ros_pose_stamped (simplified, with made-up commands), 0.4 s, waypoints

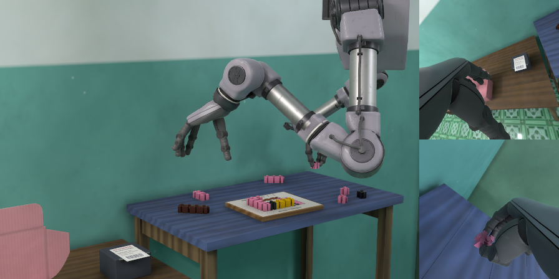R 140 -692 83, 0 -1 -100, -69 -72 1, 18, tips 15 29 124, 22 63 125, 5 63 125, -11 40 59, -27 38 54. L 393 286 310, 2 2 -100, -95 32 -1, 96, tips 15 12 123, 26 -105 124, 5 -106 125, -16 -106 122, -40 -102 103. Base. Camera 114 1762 611, 18 -97 -18, -98 -18 -1
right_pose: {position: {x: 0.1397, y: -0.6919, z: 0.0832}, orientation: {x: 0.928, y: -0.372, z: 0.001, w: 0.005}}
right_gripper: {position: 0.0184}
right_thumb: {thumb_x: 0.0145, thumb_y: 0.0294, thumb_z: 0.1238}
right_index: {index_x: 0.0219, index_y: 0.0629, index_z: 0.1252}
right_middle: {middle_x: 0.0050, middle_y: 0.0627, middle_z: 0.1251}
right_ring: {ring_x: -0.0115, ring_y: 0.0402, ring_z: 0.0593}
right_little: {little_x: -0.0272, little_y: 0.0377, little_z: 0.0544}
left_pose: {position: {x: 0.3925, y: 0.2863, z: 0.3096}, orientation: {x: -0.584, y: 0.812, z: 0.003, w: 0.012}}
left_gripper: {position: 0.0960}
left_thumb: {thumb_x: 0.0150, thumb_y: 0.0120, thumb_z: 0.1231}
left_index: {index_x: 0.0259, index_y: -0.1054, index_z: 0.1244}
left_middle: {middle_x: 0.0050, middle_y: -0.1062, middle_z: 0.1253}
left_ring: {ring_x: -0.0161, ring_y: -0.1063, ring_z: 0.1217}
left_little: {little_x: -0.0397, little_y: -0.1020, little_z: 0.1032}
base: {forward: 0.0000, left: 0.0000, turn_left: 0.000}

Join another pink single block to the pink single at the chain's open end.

right_pose: {position: {x: 0.1788, y: -0.6200, z: 0.0960}, orientation: {x: 0.995, y: -0.098, z: 0.001, w: -0.002}}
right_gripper: {position: 0.0034}
right_thumb: {thumb_x: 0.0190, thumb_y: 0.0629, thumb_z: 0.1091}
right_index: {index_x: 0.0199, index_y: 0.0442, index_z: 0.1182}
right_middle: {middle_x: 0.0050, middle_y: 0.0457, middle_z: 0.1171}
right_ring: {ring_x: -0.0115, ring_y: 0.0412, ring_z: 0.0573}
right_little: {little_x: -0.0272, little_y: 0.0387, little_z: 0.0524}
left_pose: {position: {x: 0.3929, y: 0.2872, z: 0.3100}, orientation: {x: -0.584, y: 0.812, z: 0.003, w: 0.013}}
base: {forward: 0.0001, left: 0.0000, turn_left: 0.000}
